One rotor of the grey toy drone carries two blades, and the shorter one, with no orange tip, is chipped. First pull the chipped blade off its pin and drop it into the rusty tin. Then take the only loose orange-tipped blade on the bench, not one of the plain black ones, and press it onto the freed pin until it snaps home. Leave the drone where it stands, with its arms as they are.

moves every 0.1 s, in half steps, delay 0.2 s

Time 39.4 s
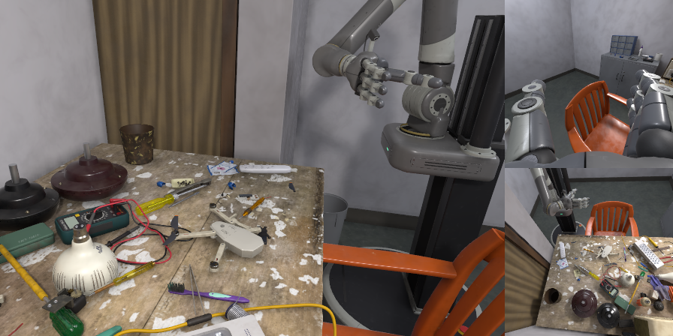C523 R587533457547508412412504453152t500408676i530590678m500590678r470590678e625459529

hold
Ri500503499r500503499
Ri500513494r500513494
Ri500520490r500520490
Ri500527483r500527483
Ri500521485r500521485
Ri500514489r500514489
Ri500507494r500507494
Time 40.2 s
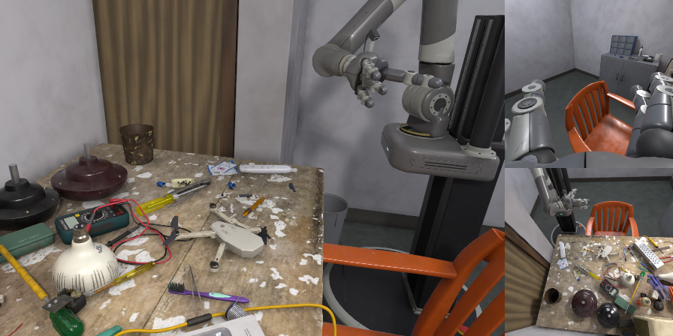C523 R587533457547508412412504453152t500407676i530620661m500590678r470620661e625459529

hold
Rt500501500m500499500
R486506495502502501500t500509500m500491500
R468516488504506501500t500512500m500488500
R443526480507510502500t500511499m500489499
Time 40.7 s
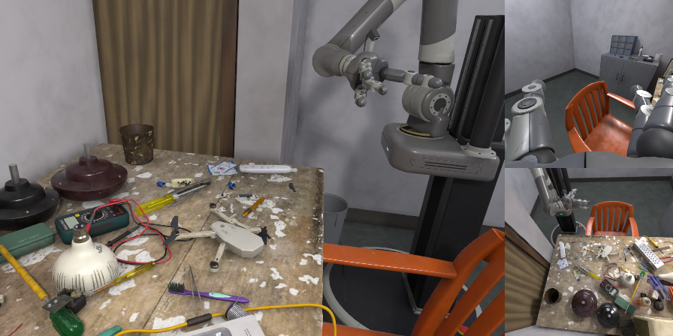C523 R585534457546510412411504454148t500413677i530625657m500584679r470625657e625459529

R420536472512514505500t500509499m500490499
R406542467514516505500t500507500m500489500
R399546465514518505500t500507500m500488500
R397548463514520507500t500507500m500488500
R399546465516520506500t500507500m500488500
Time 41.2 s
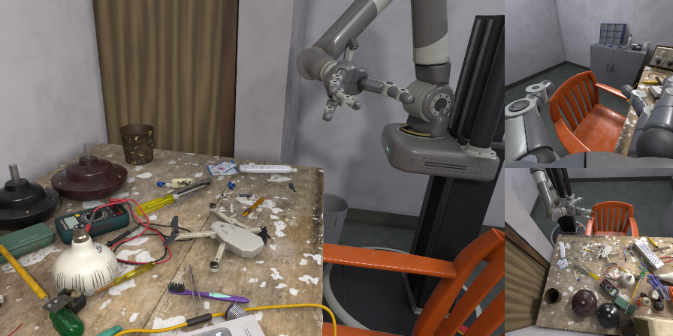C523 R561545448535520408406505466116t500426676i530625657m500566678r470625657e610463526

R399546465516520506500t500508500m500488500
R397546463515522508500t500508500m500488500
R397546463515522508500t500509500m500488497
R397546463516522506500t500509499m500488491
R397548463516522506500t500510499m500487485e461528463
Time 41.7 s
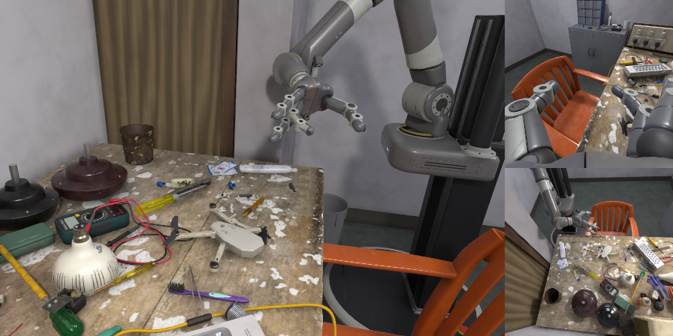C523 R533558438518535408402503482086t500437676i530625657m500546676r470625657e595469519

R397546463515520508500t500510500m500488486e462530460
R399546463515520508500t500510500m500489491
R397546463514520507500t500512494m500490496
R399546463514520507500t500512490m500494499
R398546461514520507500t500512485m500495500
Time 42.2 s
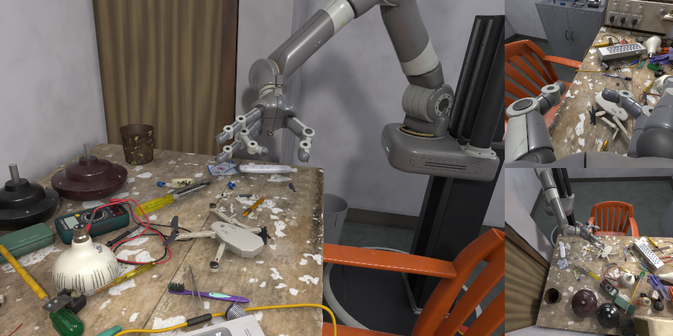C523 R508570428504546411400500496056t500450675i530625657m500529660r470625657e582479509

R399546463514520505500t500513487m500497500
R397546463513520503500t500510491
R397546461513518503500t500507496e461566448
R397546461513518503500t500505500m500499500
R401546462511518503500t500505501
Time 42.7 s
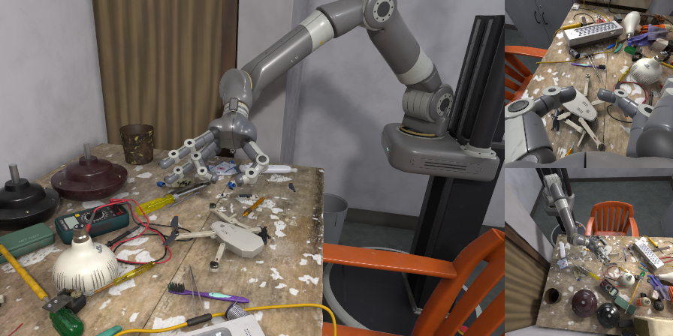C523 R480584418490557419401498511032t500469657i530625657m500524660r470625657e570496497

R406542467509516504500m500499499
R424532473507512504500t500505499i500496504m500494498r500496504
R447524479505510503500t500501499i500500501m500497499r500500501
R470512489503508503500t500503498i500495504m500494498r500495504
R487502497t500500501i500501499m500503501r500501499
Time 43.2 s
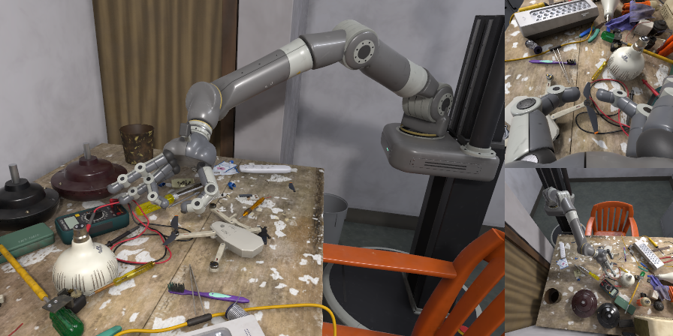C523 R458594410481564426402496521023t500474657i530623658m500520659r470623658e560517488

R498498499i500504497r500504497
Rt500499501i500505496r500505496
Ri500503497r500503497
R500498500500500500500
hold
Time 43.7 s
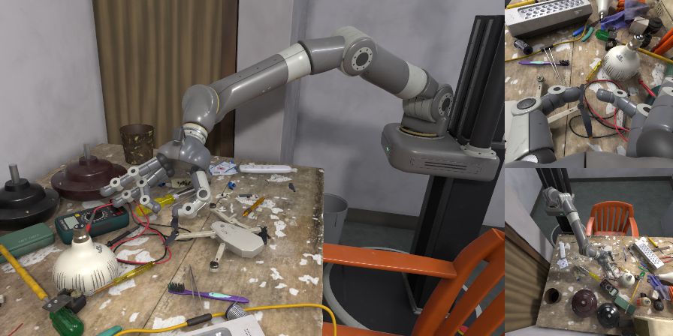C523 R456595409479564426403495524025t500474658i530624658m500523660r470624658e560518488

hold
R504512499506502498500
R509530494512504497500
R513542488515504496500
R513546488517504495500
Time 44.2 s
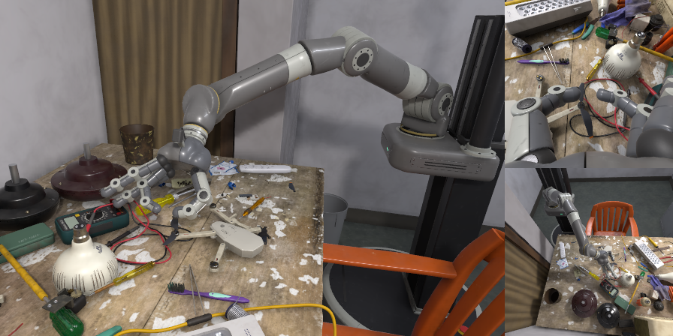C523 R457598409479567429403495525025t500474658i530624657m500523660r470624657e561519486

R509538494514502496500
R503530497
R502520499
hold
hold
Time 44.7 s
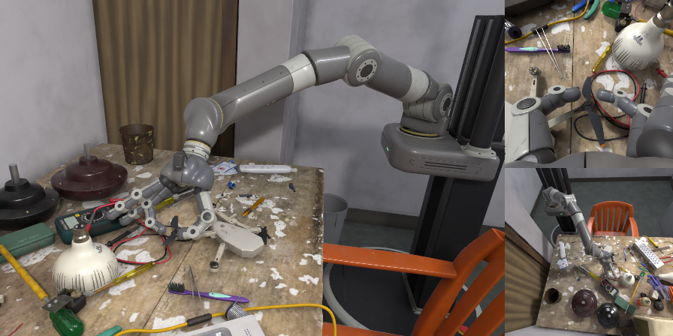C523 R459608407479574436403495526025t500474658i530624657m500523660r470624657e561523481

Rt500501500
Rt500506500m500496500
hold
Rm500496500
Rt500503500m500496500
Rt500503500m500496500
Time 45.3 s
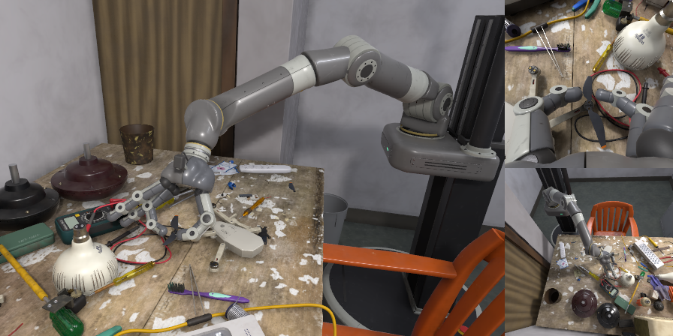C523 R459608407479574436403495526018t500479658i530624657m500520660r470624657e561523481

Rt500503500m500496500
Rt500504500m500496501
Rt500504500m500496501
Rt500499500m500499500
Rt500501498i500499501m500496497r500499501
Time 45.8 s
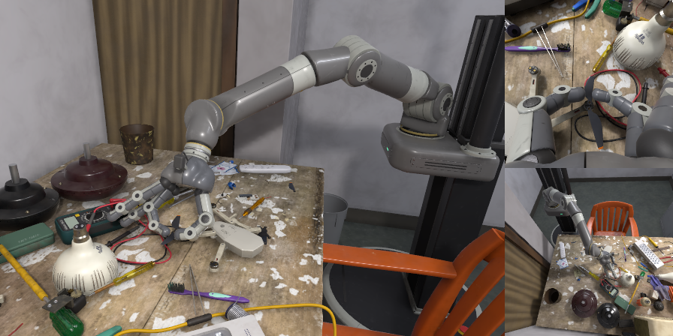C523 R459608407479574436403495526009t500483659i530624657m500515661r470624657e561523481

Rt500504497i500493506m500493495r500493506
Rt500506496m500491495
Ri500492506r500492506
Rt500507496i500492506m500490495r500492506
Ri500492506r500492506
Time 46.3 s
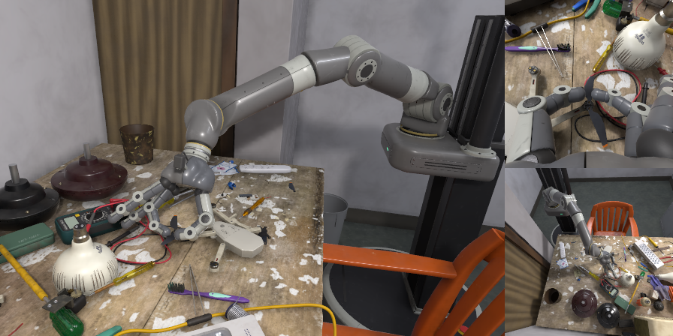C523 R459608407479574436403495526009t500482658i530619662m500514660r470619662e561523481

Ri500492505r500492505
Ri500492505r500492505
R500498500501500504500t500510494i500492505m500485491r500492505
R500498500503500510500t500512493i500492505m500482489r500492505
R502496499504500514500i500493504m500481489r500493504
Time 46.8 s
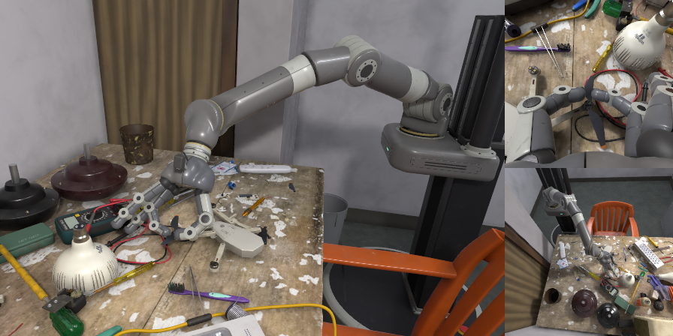C523 R459608407479574436403495526009t500482658i530606670m500514660r470606670e562523481

R502496499504502515500t500513493e524472487
R502498501504502515500
R502498499506500513500i500498501r500498501
R502498501504500507500
R500496500
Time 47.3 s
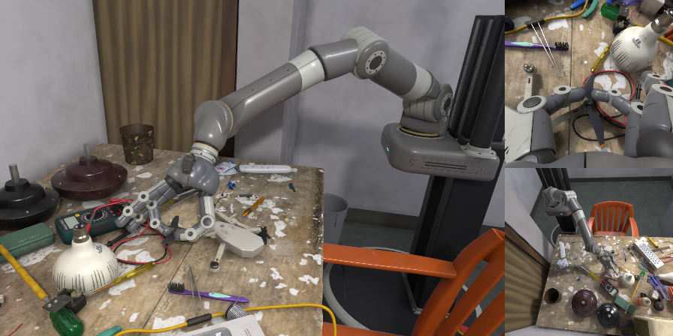C523 R459607407469573439405480525008t500483659i530598675m500514660r470598675e566517479

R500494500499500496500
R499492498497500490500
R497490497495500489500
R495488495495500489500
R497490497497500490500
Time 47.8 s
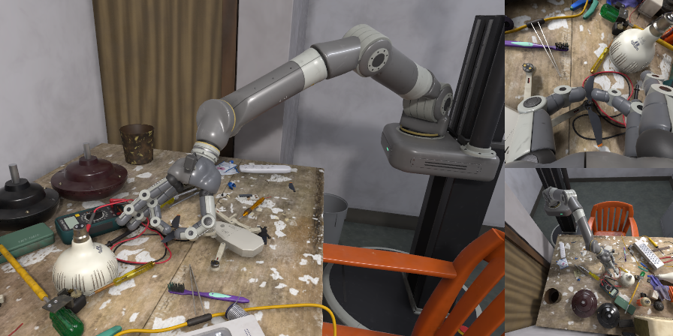C523 R459605406472573438405485526008t500483659i530598676m500514660r470598676e565518479

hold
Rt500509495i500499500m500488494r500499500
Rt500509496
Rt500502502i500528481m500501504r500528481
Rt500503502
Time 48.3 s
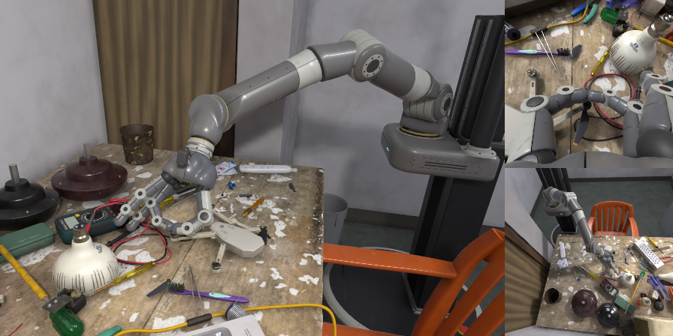C523 R459604406475574437404489526000t500488656i530597676m500506656r470597676e564520480

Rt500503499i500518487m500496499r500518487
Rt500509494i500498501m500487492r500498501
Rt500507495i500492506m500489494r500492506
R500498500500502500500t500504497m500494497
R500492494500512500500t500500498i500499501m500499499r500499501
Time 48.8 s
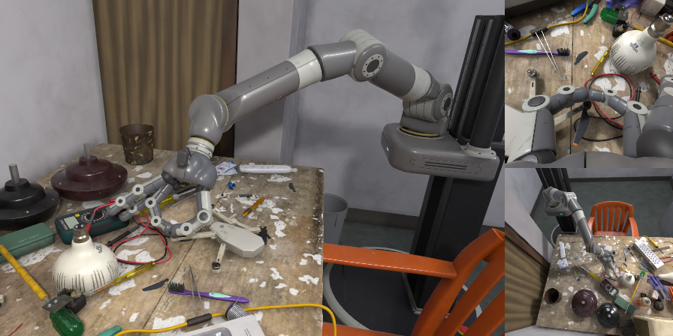C523 R459604406475574437404489526000t500489658i530617663m500507659r470617663e564520480

R500484485500524500500t500494499i500505496m500506500r500505496
R499482473500536500500t500490500i500509493m500512501r500509493
R497486466502544499500i500508493r500508493
R496492455501548498500
R495498452501548498500t500498500
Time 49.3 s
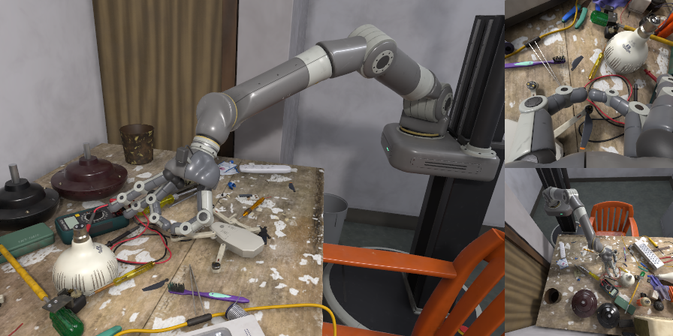C523 R458601401461574446413490549012t500481658i530623659m500516659r470622659e572516472

R495504452500546500500
R494504454501544502500
R495510452500540500500
R494526446500532500500t500501500m500499500
R493540450500522500500
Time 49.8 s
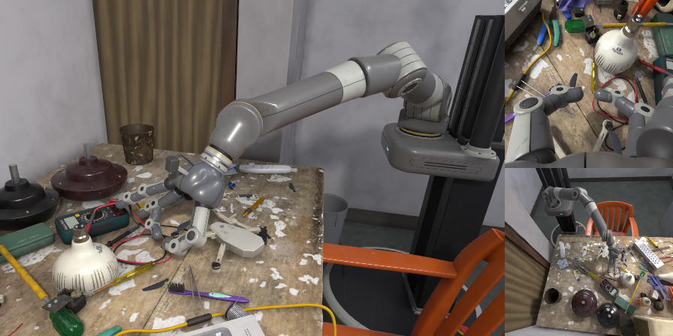C523 R456601390445575464438492578017t500479658i530624657m500519660r470624657e582532456

R494540460498514501500
R495530474498508501500
R499514488
R499504496
hold
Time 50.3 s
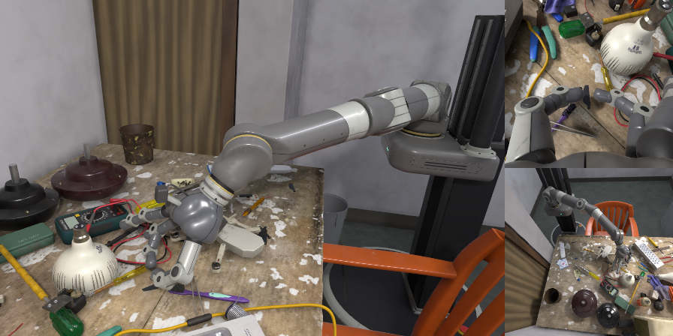C523 R455610380441576473451493587015t500480657i530624657m500518660r470624657e575551458

hold
hold
hold
R499498502
R499498502
hold
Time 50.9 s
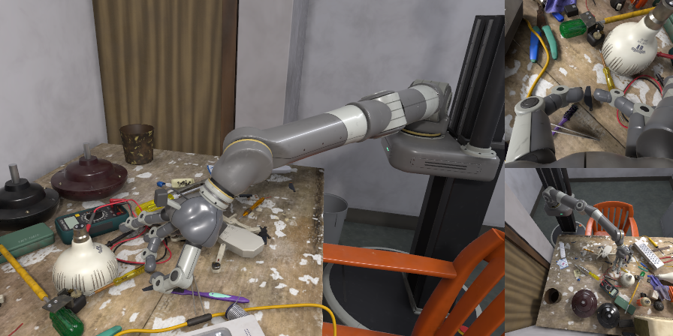C523 R455610379441576473451493587015t500480657i530624657m500518660r470624657e575551458

hold
R499510502
R499520502
R498524501
R500520500
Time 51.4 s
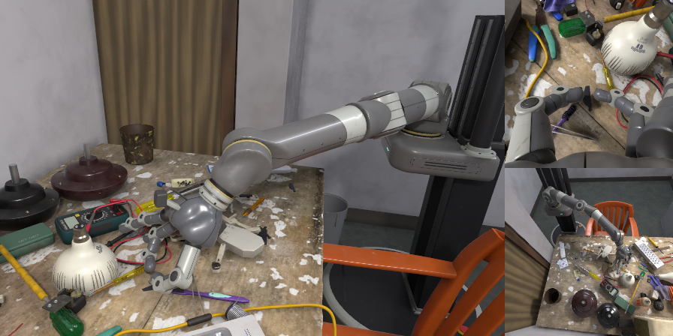C523 R455613380441576473451493587015t500480657i530624657m500518660r470624657e574552458

R500516500
R502514499r500498502
Rr500498502
Rr500498502
Rr500498502
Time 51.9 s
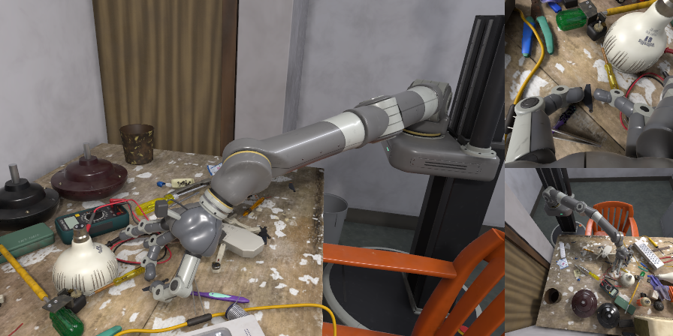C523 R455615380440575473450491586015t500480657i530624657m500518660r470626655e574554458

hold
R498508501495502497500t500500501r500497503
R499512502488502493500
R499514502481502491500
R499518502483502490500
Rr500494506
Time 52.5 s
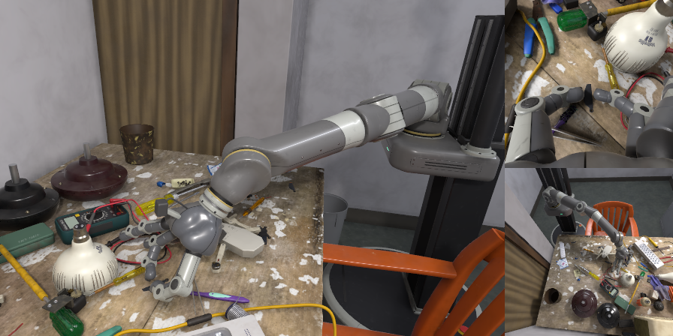C523 R455614380441575470450495586015t500480658i530624657m500518660r470628654e575552458

Rr500493507
hold
R495522505r500494505
R495528503r500495505
R495532503r500493506
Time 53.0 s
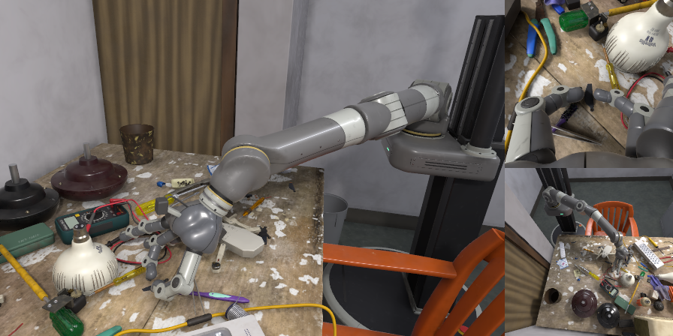C523 R455615380442576470449495586015t500480658i530624657m500518660r470628654e575552458

R493536506r500490509
R493538506
Rr500489510
Rt500504500m500496500r500492507
Rt500505500m500495500r500495504
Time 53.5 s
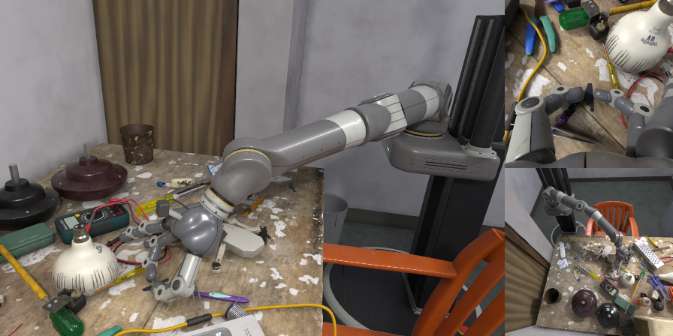C523 R455615380441575471449493586015t500480658i530624657m500518660r470628653e575553458

Rm500495500r500496504
Rt500504500m500495500r500496504
R492534508483506490500m500495500
Rt500498500
Rm500495500
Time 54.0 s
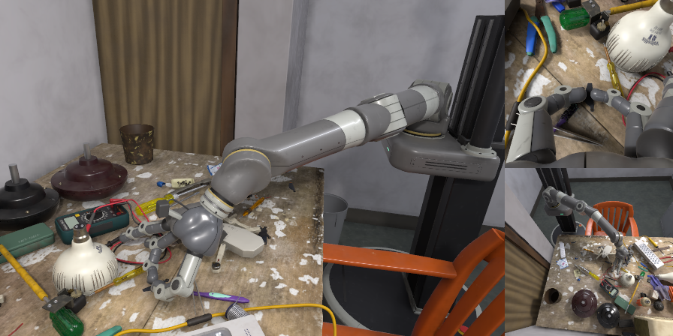C523 R455615380441575471449494586003t500485658i530624657m500510660r470630652e575552458

Rt500501499i500499501m500499499r500495505
Rt500505498i500496504m500496497r500491508
Ri500493506r500489510
Rt500504499i500492506
Ri500492506m500497499r500488511
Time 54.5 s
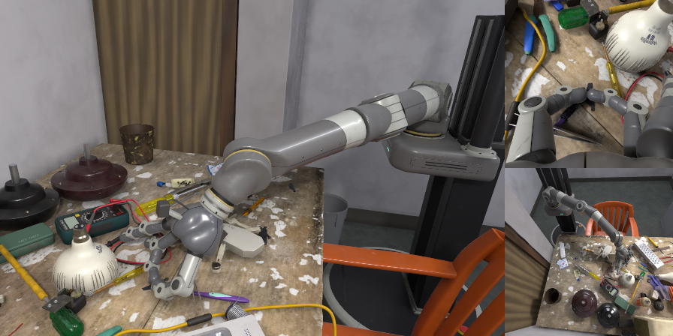C523 R455615380441576472449493586000t500486656i530621660m500507658r470627654e575553458

R492536500i500492506
Ri500492505
Rt500502499i500492505
R492530500t500503499i500492505r500489509
R494512502488502495500t500501500i500493504m500499500
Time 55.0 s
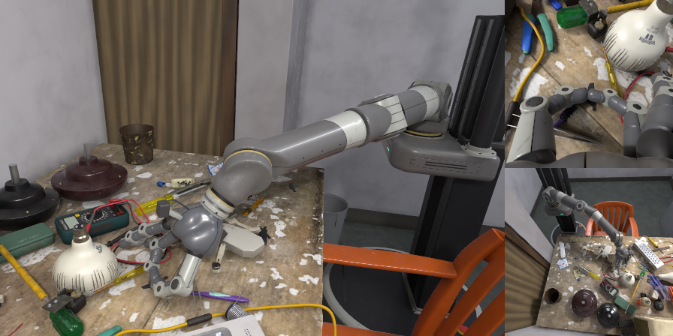C523 R455615380441576473450492586000t500487657i530607669m500507658r470627655e575553458

R498488501498502501500i500496502r500493506
R506468492492498500500t500499501i500504498m500502501r500498502
R514454490485494498500t500495501i500513492m500507501
R527452486482486494500t500493501i500520486m500510501e535424484
R541460477481478491500i500517488r500505496e528422495
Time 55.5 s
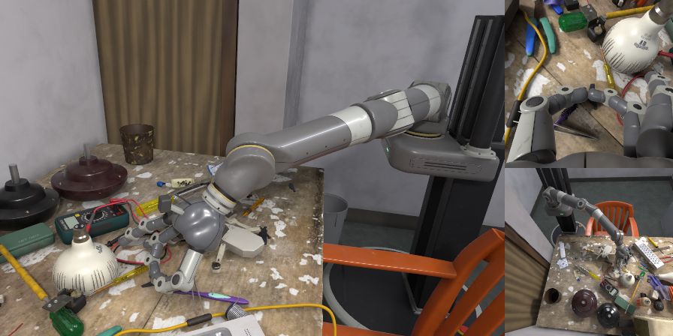C523 R457608380441575469447493585003t500485658i530611667m500511660r470618663e580546454

R548468471483474490500r500505496
R549474468483472490500m500502500r500505496
R547478467483472490500r500504497
R545478467485472490500
R539482469487472489500
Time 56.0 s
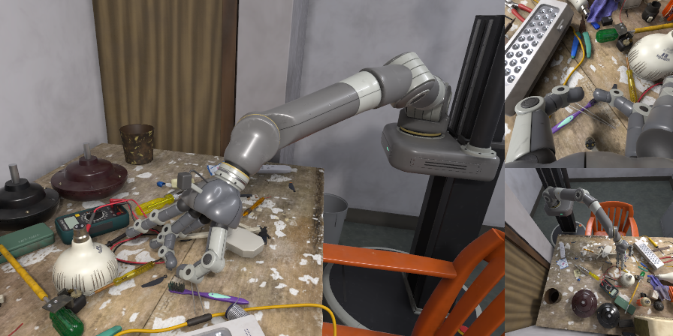C523 R471600370458572444428511569015t500480658i530625657m500518660r470624658e583527456

R532490473487474491500
R521502478489478490500
R512508482494480491500
R505518488497484495500
R502524491497488495500
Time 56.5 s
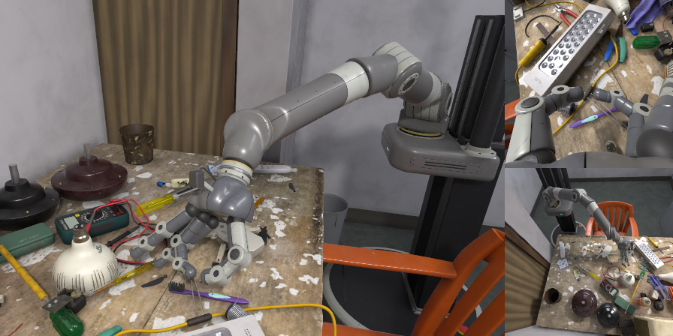C523 R478599364475569432417522552015t500480658i530625657m500518660r470624658e576528462

R501522496
R500520500
R501512502
Rr500502499
R502506508499498498500
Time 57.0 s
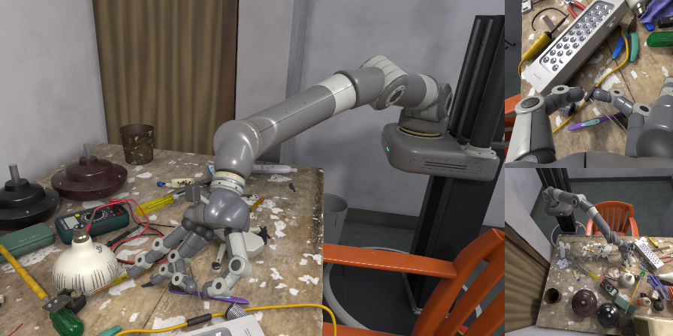C523 R479604362480568430415524547015t500480658i530625657m500518660r470624658e573533463

R508506514499496498500
R513504524499492498500
R514504529499492498500r500498502
R515502533499490496500r500498502
R517502533499490496500
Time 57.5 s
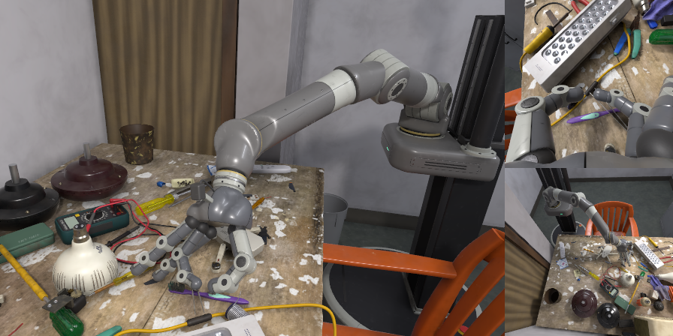C523 R481604367484569429412523542015t500480658i530625657m500518660r470625656e574528464

R515504531499490496500r500498502
R513504526499492496500
R509504518
R505504511499498496500r500499501
hold
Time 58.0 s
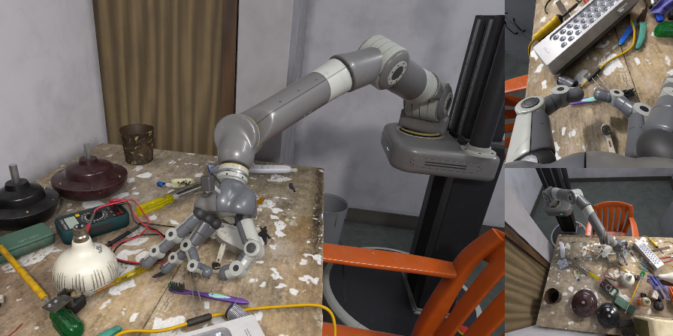C523 R485604374489568428409523535015t500480658i530625657m500518660r470625657e573521468

R501504502
hold
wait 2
R493484506504502499500
R481466513509508504500
R456472530521518509500e522496480
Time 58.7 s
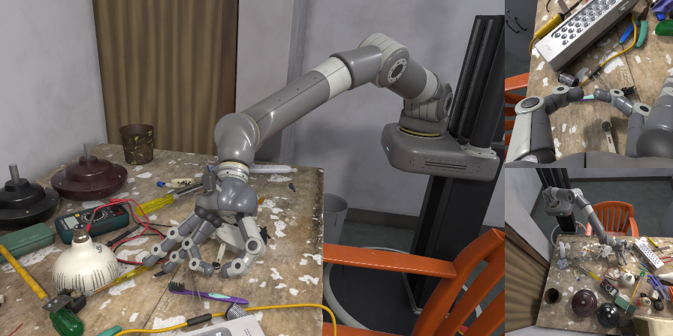C523 R484603374489569429409523535015t500480658i530625657m500518660r470624657e573520468

R436494546530526511500r500501500e521520470
R433514545530528511500e507536471
R438522539527524507500
R442528532522520504500
R447534527518518504500
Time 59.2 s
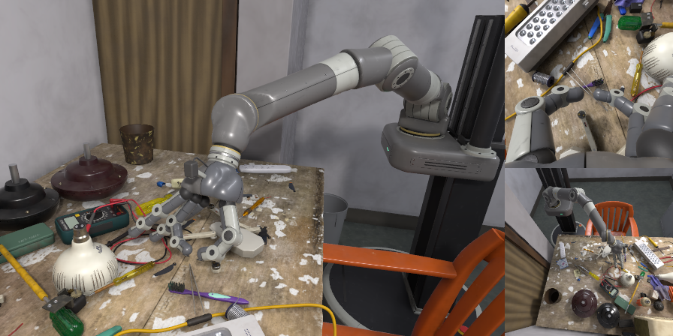C523 R469602385471582451418505557015t500480658i530625657m500518660r470624657e576526463

R456532522514514505500
R467524517511510503500
R482514511
hold
R500498500
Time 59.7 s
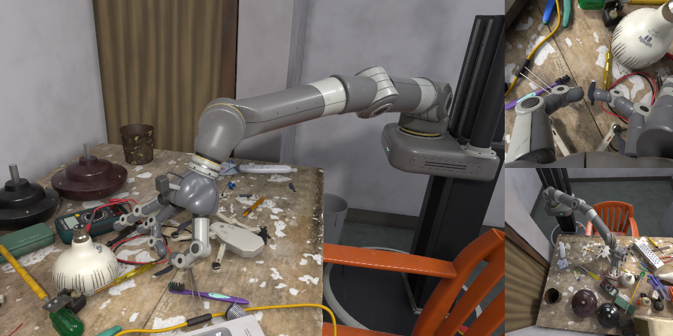C523 R459609391465587465425496566015t500480658i530625657m500518660r470624658e568542466

hold
hold
hold
hold
hold
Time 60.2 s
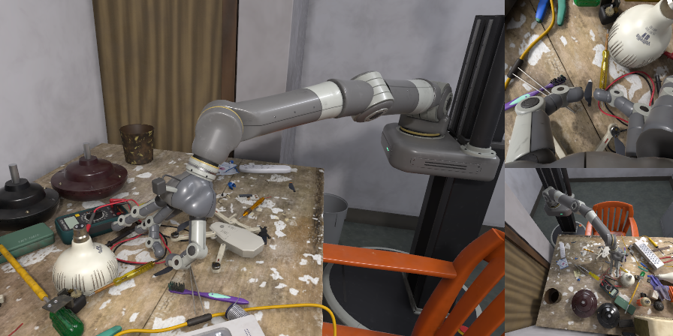C523 R458610391464586464425496566015t500480658i530625657m500518660r470624658e568542466

R500500500
R502500499
hold
R500500500
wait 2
R501512502
R501522502
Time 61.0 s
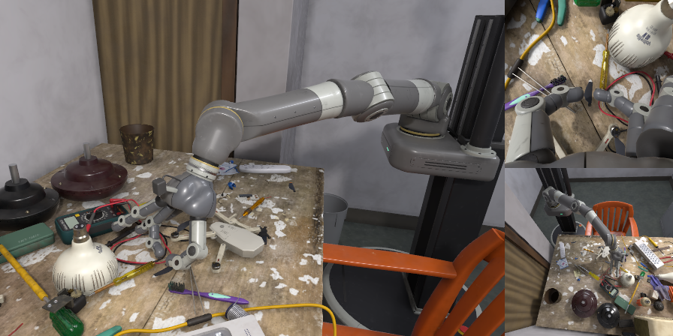C523 R458610391464586464425496566015t500480658i530625657m500518660r470624658e568542466

R501526502
R500522500
R502518499
R500518500r500498501
Rr500498501
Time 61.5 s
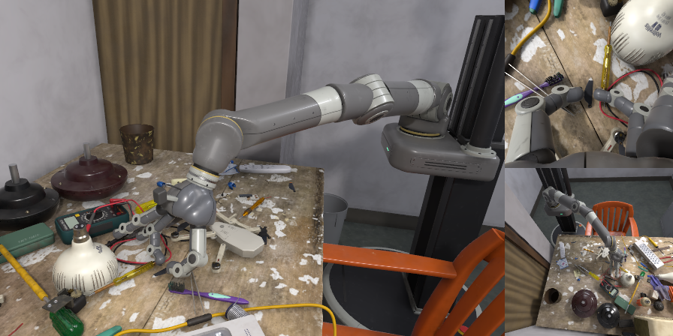C523 R459615391464586465424495565015t500480658i530625657m500518660r470625656e568544465

Rr500497502
R500514500r500496503
Rr500496503
hold
Rr500496503
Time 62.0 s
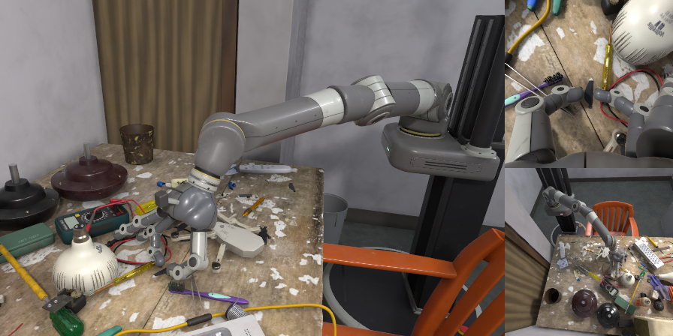C523 R458615391463586466425493566015t500480658i530625657m500518660r470623658e568545465

R500514500r500496502
R500522500496500493500r500497502
R500530500495500491500
R498530501r500503496
Rt500499501r500497501
Rt500498502r500497500
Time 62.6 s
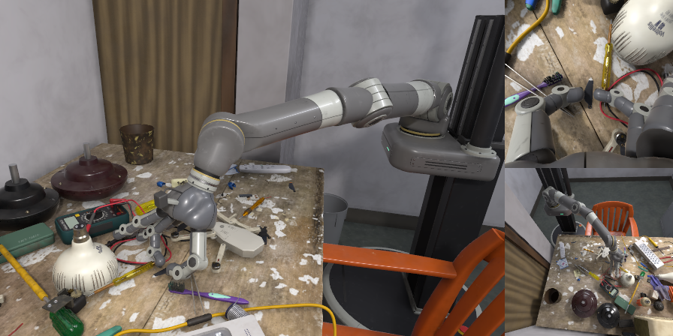C523 R458616391463587467425493566014t500481657i530625657m500518660r470624658e567547466

R499528502r500498499
Rt500497503r500502495
Rr500505493
Rt500497503r500507492
hold
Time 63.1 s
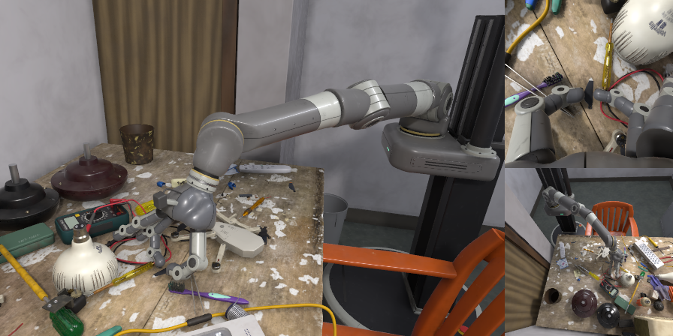C523 R458616391464587467425494566015t500480657i530625657m500518660r470624656e566548466

Rr500507493
R501536502494500491500t500497504
R501544502491500490500
R501546504t500496505r500505495
Rt500497504m500499500r500501500
R499546504t500501503m500495500r500498502
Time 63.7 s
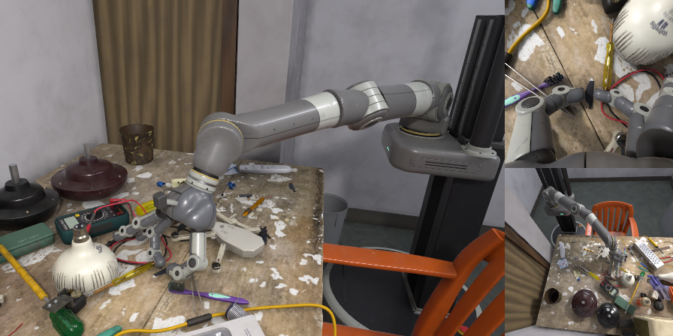C523 R459616391464587466424495565013t500482656i530625657m500518660r470627654e566548467

Rt500501503m500496501
Rt500501502m500496501
Rt500498502i500499501m500498500r500494506
Rt500500501i500496503m500495498r500493507
Rt500502500i500493506m500493497r500491508
